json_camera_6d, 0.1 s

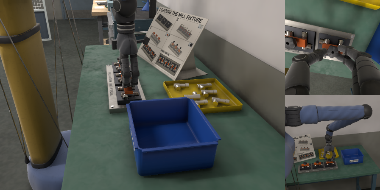R -56 -56 873, -1 88 48, 30 46 -83, 29, tips 0 -28 176, 15 24 177, -15 23 177. Base. Camera 456, 0 -88 -47
{"arm": {"position": [-0.056, -0.056, 0.873], "rotation": [0.954, -0.140, 0.266, 0.300, 0.462, -0.834], "gripper": 0.029, "thumb": [0.000, -0.028, 0.176], "index": [0.015, 0.024, 0.177], "middle": [-0.015, 0.023, 0.177]}, "base": [0.000, 0.000, 0.000]}

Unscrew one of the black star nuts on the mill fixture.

{"arm": {"position": [-0.055, -0.056, 0.871], "rotation": [0.871, -0.231, 0.435, 0.492, 0.425, -0.760], "gripper": 0.015, "thumb": [0.000, -0.027, 0.176], "index": [0.015, 0.023, 0.177], "middle": [-0.015, 0.022, 0.177]}, "base": [0.000, 0.000, 0.000]}
